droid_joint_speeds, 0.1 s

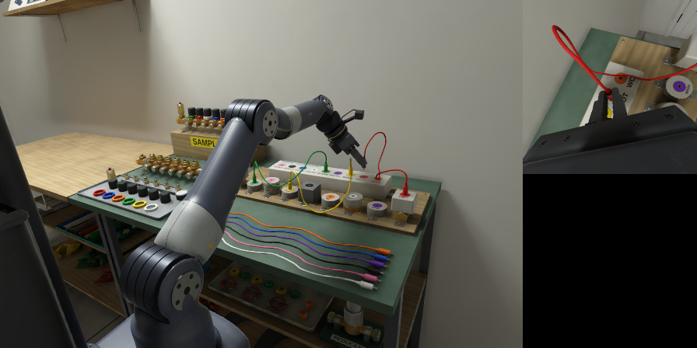R joints 2 59 33 -31 66 59, 776 -124 978, 37 -48 -80, -80 -61 -1, 12. Torso joints 431. Base. Camera -235 -432 1362, 77 53 -37, 54 -84 -8

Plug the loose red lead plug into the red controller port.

[0.00, 0.02, 0.06, -0.02, -0.07, 0.05, 1.00, 0.000, 0.000, 0.000, 0.00]
